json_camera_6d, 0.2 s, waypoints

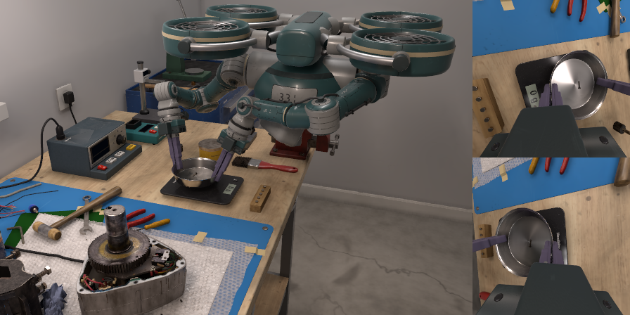R -179 25 1370, 15 99 4, -84 11 54, 2. L -57 55 1313, -41 85 32, -83 -50 24, 2. Camera 678, 1 -90 -44
{"right": {"position": [-0.179, 0.025, 1.370], "rotation": [-0.525, 0.120, -0.843, -0.837, 0.106, 0.537], "gripper": 0.002}, "left": {"position": [-0.057, 0.055, 1.313], "rotation": [-0.366, 0.167, -0.916, -0.833, -0.497, 0.242], "gripper": 0.002}}

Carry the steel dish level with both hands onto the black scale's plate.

{"right": {"position": [-0.181, 0.025, 1.372], "rotation": [-0.523, 0.125, -0.843, -0.836, 0.114, 0.536], "gripper": 0.000}, "left": {"position": [-0.057, 0.054, 1.315], "rotation": [-0.357, 0.169, -0.919, -0.834, -0.502, 0.231], "gripper": 0.000}}
